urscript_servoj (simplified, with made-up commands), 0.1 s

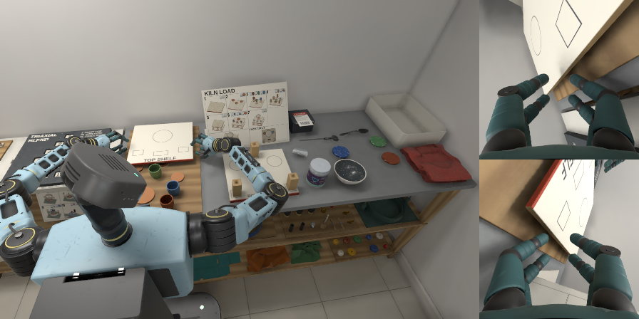R joints 52 50 -53 85 96 -39 -36, 646 -171 65, 57 65 -50, 32 38 87, 30, tips 19 -23 131, 19 23 131, -19 23 131, -19 -23 131. L joints 78 43 -89 63 -47 32 123, 706 181 64, 58 -64 -50, -34 37 -86, 29, tips 18 23 131, 19 -23 131, -19 -23 131, -19 23 131. Torso joints 638. Base. Camera -285 -235 918, 69 -10 -72, -13 -99 2
right: servoj([0.9037, 0.8671, -0.9281, 1.4904, 1.6814, -0.6800, -0.6271])
right: rq_move(186)
right: set_thumb([0.019, -0.023, 0.131])
right: set_index([0.019, 0.023, 0.131])
right: set_middle([-0.019, 0.023, 0.131])
right: set_ring([-0.019, -0.023, 0.131])
left: servoj([1.3673, 0.7484, -1.5566, 1.1045, -0.8127, 0.5589, 2.1397])
left: rq_move(188)
left: set_thumb([0.018, 0.023, 0.131])
left: set_index([0.019, -0.023, 0.131])
left: set_middle([-0.019, -0.023, 0.131])
left: set_ring([-0.019, 0.023, 0.131])
set_torso([0.638])
set_base([0.000, 0.000, 0.0000])

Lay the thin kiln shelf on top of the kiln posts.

right: servoj([0.8987, 0.7946, -0.9453, 1.4179, 1.6573, -0.6558, -0.6539])
right: rq_move(187)
right: set_middle([-0.019, 0.024, 0.131])
left: servoj([1.3274, 0.6643, -1.5422, 1.0148, -0.8001, 0.5440, 2.0979])
left: set_index([0.019, -0.022, 0.131])
